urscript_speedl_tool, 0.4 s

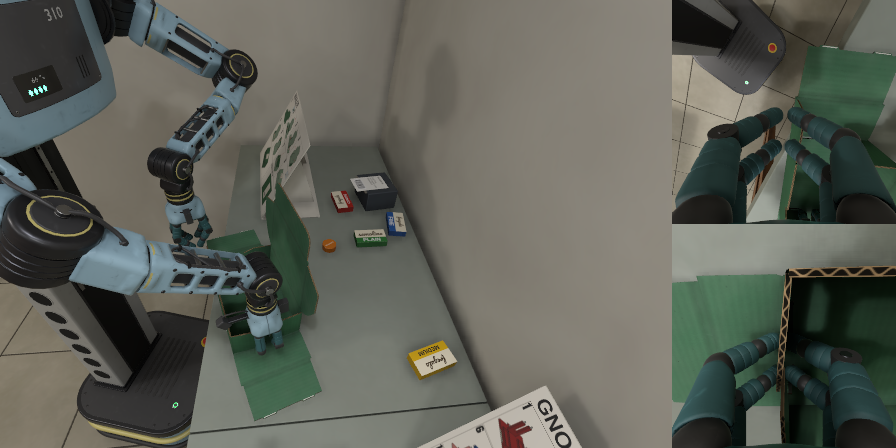R -102 709 401, 0 100 -2, -42 2 91, 0, tips 19 -9 128, 19 6 128, -19 7 128, -19 -7 128. L -314 627 628, 2 100 2, 86 -3 51, 3, tips 19 11 131, 19 -9 131, -19 -10 131, -19 9 131. Base. Camera 1524, 5 66 75, 100 -8 0

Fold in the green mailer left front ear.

speedl(in_tool([0.000, 0.000, 0.000, 0.00, 0.00, 0.00]), a=5) # right
rq_move(255) # right
set_thumb([0.000, 0.000, 0.000]) # right
set_index([0.000, 0.000, 0.000]) # right
set_middle([0.000, 0.000, 0.000]) # right
set_ring([0.000, 0.000, 0.000]) # right
speedl(in_tool([0.000, -0.002, -0.001, 0.00, 0.00, 0.00]), a=5) # left
rq_move(255) # left
set_thumb([0.000, -0.052, -0.028]) # left
set_index([0.000, 0.072, -0.047]) # left
set_middle([0.000, 0.072, -0.044]) # left
set_ring([0.000, -0.073, -0.047]) # left
set_base([0.000, 0.000, 0.000])
